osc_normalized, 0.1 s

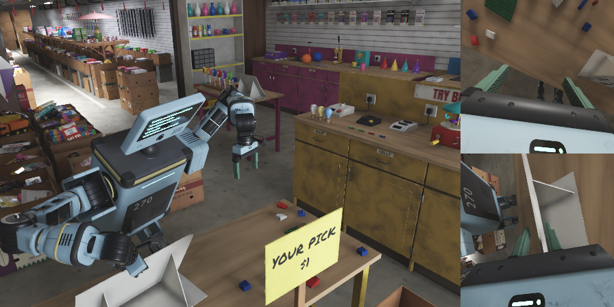R 427 -296 247, -37 54 -76, 87 -10 -49, 30. L 434 248 362, 1 0 -100, 0 -100 0, 110. Base. Camera 1254 -789 984, -61 70 -38, 76 64 -4

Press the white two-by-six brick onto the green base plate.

[0.010, -0.016, 0.025, 0.000, 0.000, 0.000, 0.46, 0.000, 0.000, 0.000, 0.000, 0.000, 0.000, -1.00, 0.000, 0.000, 0.000]
